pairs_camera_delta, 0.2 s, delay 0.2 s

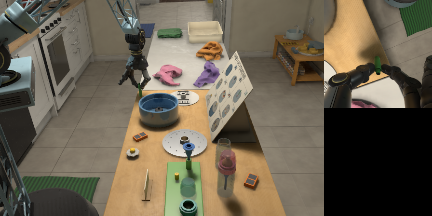R -126 -128 1657, 4 86 50, -87 -22 45, 10, tips 0 -18 175, 30 112 168, 0 15 177, -30 116 164. Base. Camera 804, -5 -86 -51

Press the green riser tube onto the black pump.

position x=+12 y=-29 z=-51 grip=-10 thumb thumb_x=+0 thumb_y=+18 thumb_z=-8 index index_x=+0 index_y=-2 index_z=+2 middle middle_x=+0 middle_y=-28 middle_z=-14 ring ring_x=+0 ring_y=-12 ring_z=+8
